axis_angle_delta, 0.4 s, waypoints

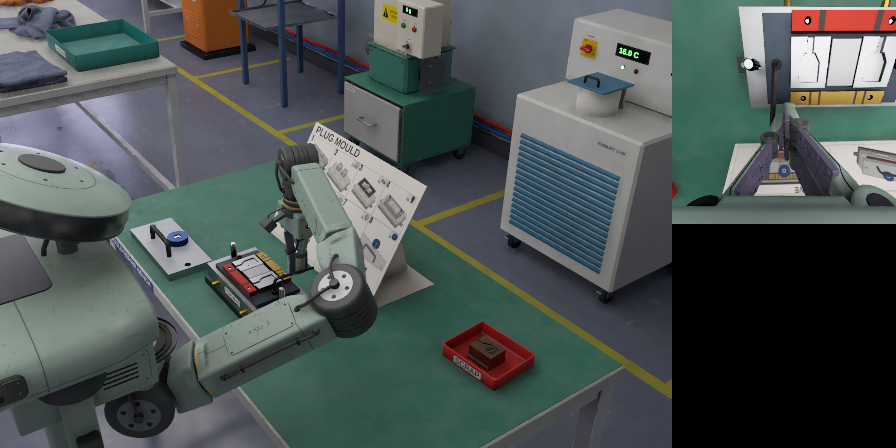R 651 209 101, -1 2 -100, 1 100 2, 0. Base. Camera -31 -950 984, 48 72 -50, 83 -56 0

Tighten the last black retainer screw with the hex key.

position: 0.6 0.6 1.3; rotation: -0.92 -0.38 0.10 1.4
base: 0.0 0.0 -0.1
